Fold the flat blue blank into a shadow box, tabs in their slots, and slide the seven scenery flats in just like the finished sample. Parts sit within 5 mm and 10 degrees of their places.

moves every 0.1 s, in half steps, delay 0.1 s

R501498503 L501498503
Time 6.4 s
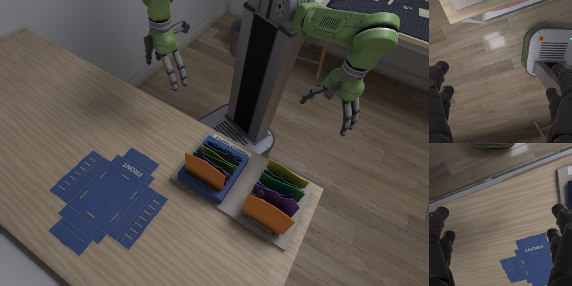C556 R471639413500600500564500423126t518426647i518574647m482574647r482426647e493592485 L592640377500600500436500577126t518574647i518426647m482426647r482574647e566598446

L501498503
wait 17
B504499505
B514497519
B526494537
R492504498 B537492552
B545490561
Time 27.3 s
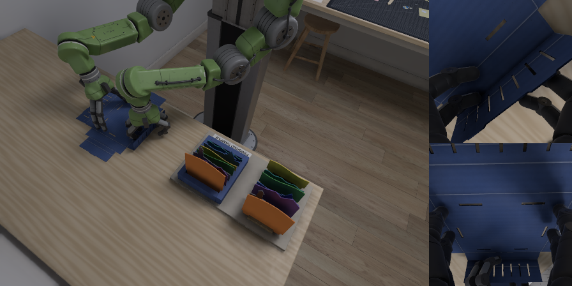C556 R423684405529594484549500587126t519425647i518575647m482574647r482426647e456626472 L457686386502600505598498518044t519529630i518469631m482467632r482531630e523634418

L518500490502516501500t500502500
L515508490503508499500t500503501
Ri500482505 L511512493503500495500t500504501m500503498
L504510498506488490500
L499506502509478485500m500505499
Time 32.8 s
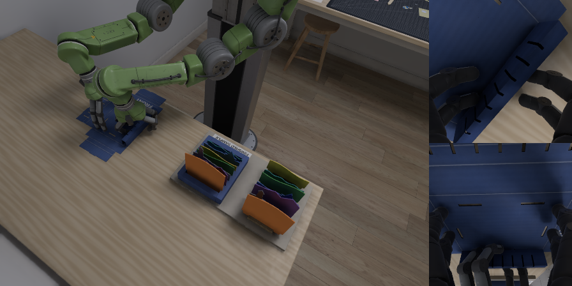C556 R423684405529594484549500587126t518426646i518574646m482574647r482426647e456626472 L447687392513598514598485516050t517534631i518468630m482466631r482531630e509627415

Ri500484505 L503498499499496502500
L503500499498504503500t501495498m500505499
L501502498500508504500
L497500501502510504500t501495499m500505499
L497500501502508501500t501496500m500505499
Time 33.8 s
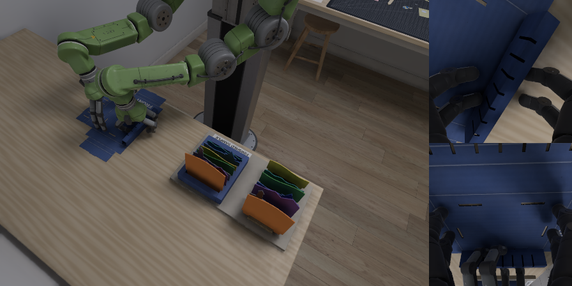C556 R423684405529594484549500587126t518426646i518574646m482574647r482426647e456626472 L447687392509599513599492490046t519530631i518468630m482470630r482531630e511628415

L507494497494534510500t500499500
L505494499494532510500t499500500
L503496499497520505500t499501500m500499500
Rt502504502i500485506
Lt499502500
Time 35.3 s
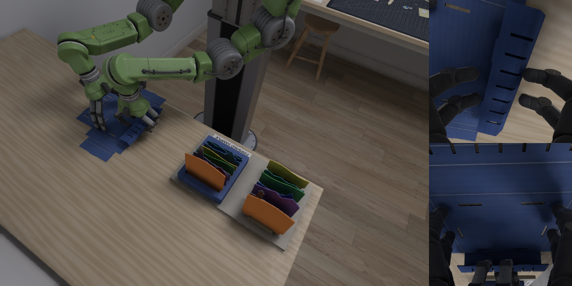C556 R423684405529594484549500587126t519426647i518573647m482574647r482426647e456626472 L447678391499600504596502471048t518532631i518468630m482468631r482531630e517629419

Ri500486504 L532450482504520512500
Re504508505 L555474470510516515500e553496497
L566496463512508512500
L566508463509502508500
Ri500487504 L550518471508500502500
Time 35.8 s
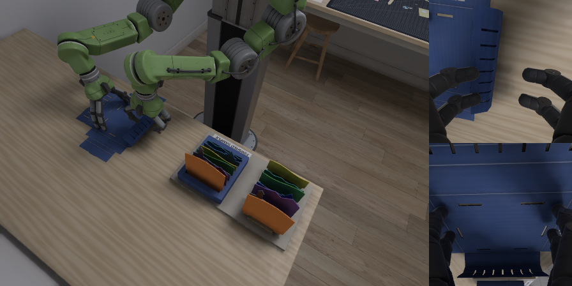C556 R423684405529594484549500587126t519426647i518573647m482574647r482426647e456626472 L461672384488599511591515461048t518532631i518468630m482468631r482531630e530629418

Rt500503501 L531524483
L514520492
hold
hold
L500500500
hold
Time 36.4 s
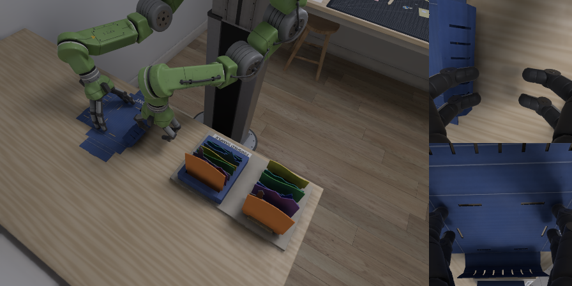C556 R423684405529594484549500587126t518425646i518573647m482574647r482426647e456626472 L465676382489598513591516462048t518532631i518468630m482468631r482531630e532630418

Ri500488504 L492508505501500503500
L479520511501500505500
L472526516501498505500
L469528517501496505500
L469526517501492503500
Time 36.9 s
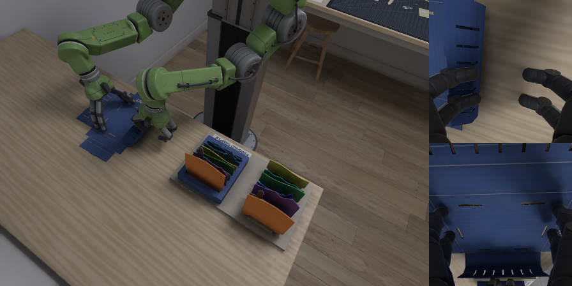C556 R423684405529594484549500587126t518426646i518574647m482574647r482426647e456626472 L459681384485598514591519463048t518532631i518468630m482468631r482531630e531633419

Rt501504502 L471526518498490499500
L471524518497484498500
L471524518497480498500
L472520516495478492500
Rt501503501i500489503 L474516517496478484500m500493504
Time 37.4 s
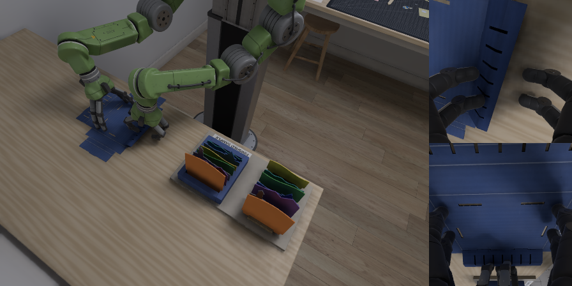C556 R423684405529594484549500587126t519426647i518573647m482574647r482426647e456626472 L452687389486599508596516477048t518532631i518468630m482471629r482531630e527635420

L476510513500478477500m500494503
L478504510506478474500
L481500508506478474500
Ri500489504 L486496508505480475500m500500501
L492494505505478480500m500501500
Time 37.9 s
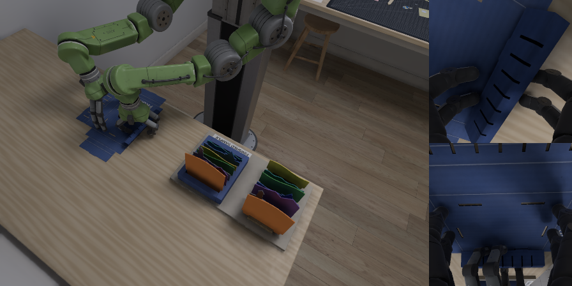C556 R423684405529594484549500587126t519426647i518574646m482574647r482426647e456626472 L447688392509599511600491499049t518533632i518468630m482466631r482531630e513628416

L499494502503476483500
L503496499502480489500m500501500
Rt501502500 L503500499502486497500t501497498m500502500
L501500498501488498500m500503499
L500500500501488498500t501496497m500504499
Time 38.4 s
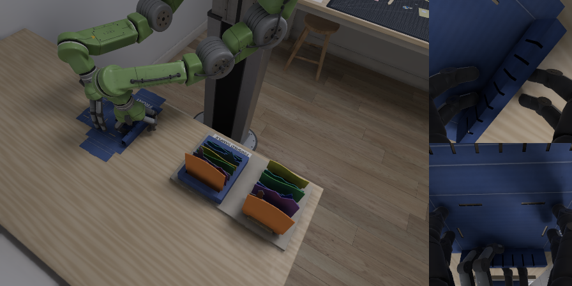C556 R423684405529594484549500587126t519426646i518574646m482574647r482426647e456626472 L447687392513598514598485513050t519534631i518468630m482466631r482531630e509626414

L502498501499490497500
L503498499498490499500m500504500
L503498499499494502500t500495498
L503500499498500503500m500505500
L500500500500506504500m500506499
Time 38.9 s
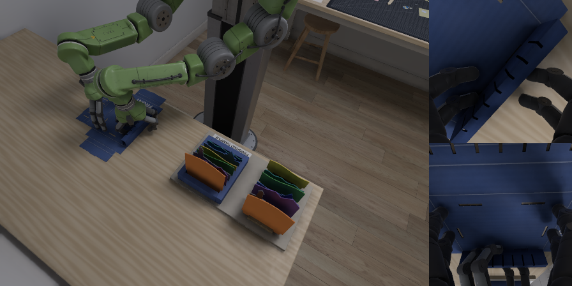C556 R423684405529594484549500587126t518426646i518574647m482574647r482426647e456626472 L448687392511598513598487515050t519534630i518468630m482465631r482531630e510627415

Rt501502502i500489504 L497500501502510504500t499495499m500507499
Rt501503502 L497500501502510501500
L497500501500508500500
L500500500502516501500t499496500
L500498500504524505500
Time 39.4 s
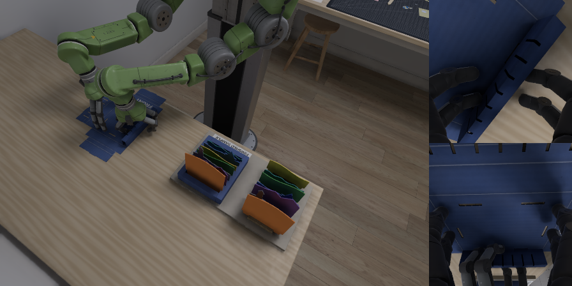C556 R423684405529594484549500587126t518426647i518574647m482574647r482426647e456626472 L447687392511598513599488504047t518531630i518468630m482470631r482531630e510626415

L503498499503530507500t500498501m500502499
L504498498499534509500t500500501m500498500
L505496499496536511500t501502500m500497500
L505492499494534510500t501503499
Rt501502500 L505494499496524507500m500498500
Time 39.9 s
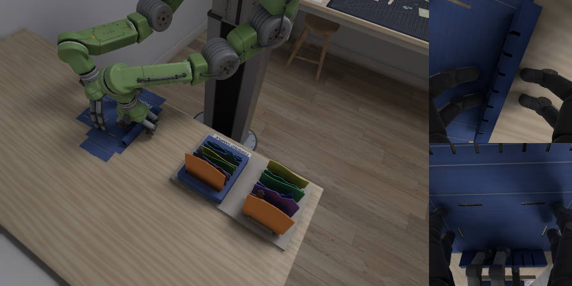C556 R423684405529594484549500587126t518426647i518574647m482574647r482426647e456626472 L448686391506599509596497473047t519530631i518468630m482469630r482531630e514628417

L503498499498510503500
Ri500490504 Lt500501500
hold
Rt500503501i500491503m500499500r500501500 Lt500501502i500499502m500498502r500502502
R504496505t500508501i500491500m500494500r500506500 L500474500t500504507i500493510m500493510r500507510
R504468505t500513501i500487500m500488500r500512500 L500440500t500509514i500492515m500491515r500509515
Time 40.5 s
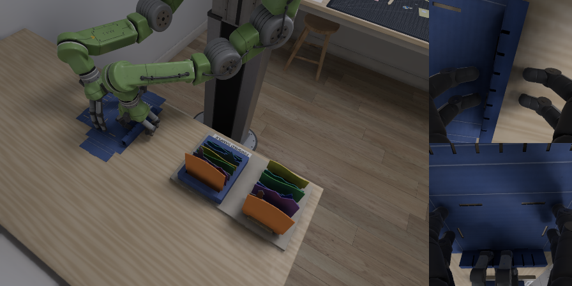C556 R423684405529594484549500587126t518426646i518573647m482573647r482427647e456626472 L448685391505600508595498469050t519533632i518467632m482467632r482533632e515627417

R500452504498506499500t500512500m500489500r500511500 L498436503499510502500t500513513i500485512m500485512r500515512
R495454509502514501500t500508499i500491498m500490499r500510499 L499454506496522502500t500516508i500484507m500483507r500517507
R491470511502522504500t500505499i500490499m500489499r500511499 L498476508493530503500t500517502i500482502m500482502r500518502
R492486509504526505500t500505500i500489500m500489500r500511500 L496488507492534505500t499519500i500483500m500483500r500517500
R489494507507528504500t500506500i500487499m500488500r500512500 L495494504492534505500r500511500
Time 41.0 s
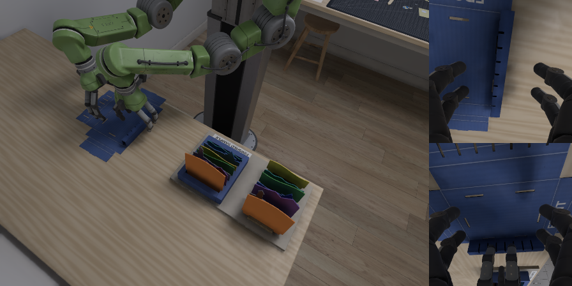C556 R421675406526595482559499581095t518442646i518554646m482554646r482446646e458624474 L447674392504600504588499453097t519556647i518443647m482442647r482557647e515624419

R488496509507530504500t500507500i500488495m500487495r500513495 L495498504492534505500t500507500m500494500
R487498511507530504500t500508500i500488490m500488491r500512491 L494500506492536505500i500498500
R488498512507528504500t500509500i500488486m500488485r500512485 L494498506494536506500
R489498510505528503500t500509496i500496493m500496493r500504493 L496498507493536508500
R488498509506528501500t500509492i500497494m500496493r500504493 L496498507495536509500
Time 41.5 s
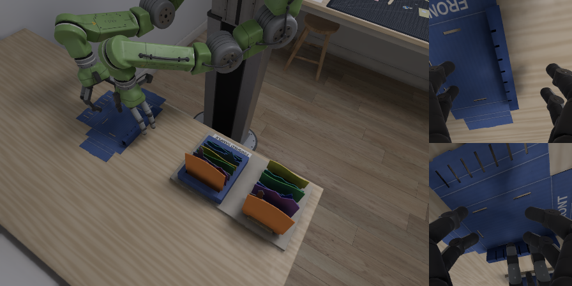C556 R417674409518597482579497561063t518455646i518533634m482534635r482466635e459626476 L445673393499600497568499427116t519566646i518434646m482434647r482566647e517625421

R488498509508528502500t500509489 L495498504496534507500
R488498509508528502500 L495500504496534507500
R488498509508528502500t500503495 L495500504495534509500
R487498511506528501500t500502496 L495498504497536510500
R487498511506530501500t500503498i500497499m500497499r500503499 L495498504497536510500
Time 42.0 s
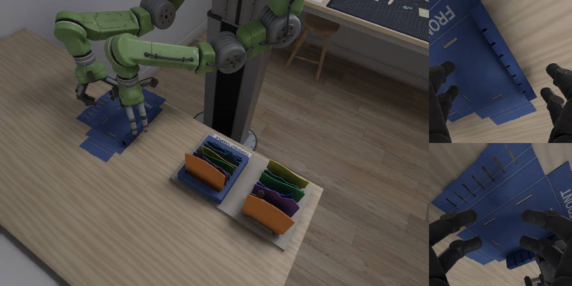C556 R413674411512598484592495538050t518466634i518532631m482532630r482468630e459626476 L442673394490599495540499408116t519566646i518434647m482434647r482566647e520626423

R488496509506530501500t500511498i500483493m500484494r500516494 L497498505498534508500
R488496509507528500500t500500501i500501500m500501500r500499500 L497498505499534509500
R488498509509528501500t500498498i500505502m500505502r500495502 L495498504499536509500
R488500509509528501500i500509503m500509503r500491503 L495500504499536509500
R488498509507528500500 L495498504499534509500
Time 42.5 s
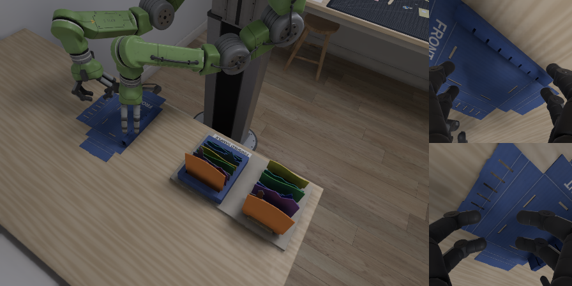C556 R409674414507599488599494511045t518469632i518530630m482530630r482470630e457626475 L440673395481598498507500400116t519566646i518434647m482434647r482566647e523628423

R485496510505528499500 L495498504501534510500
R485496510507528497500 L495498504501534510500
R487498511508528498500 L495498504501536510500
R488500509507528497500 L496498502504536509500
R490500508507528497500 L496500502504534509500
